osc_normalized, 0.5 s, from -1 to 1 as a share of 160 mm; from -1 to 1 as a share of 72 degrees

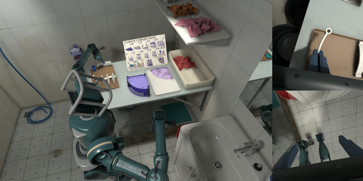R 381 -202 181, 0 0 -100, -18 -98 0, 110. L 266 782 85, 35 -3 -94, -8 -100 0, 3. Base. Camera 118 -654 1165, 21 64 -74, 93 -37 -6

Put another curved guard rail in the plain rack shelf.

[0.000, 0.000, 0.000, 0.000, 0.000, 0.000, -1.00, -0.001, -0.004, 0.516, -0.002, 0.002, 0.024, 1.00, 0.000, 0.000, 0.000]
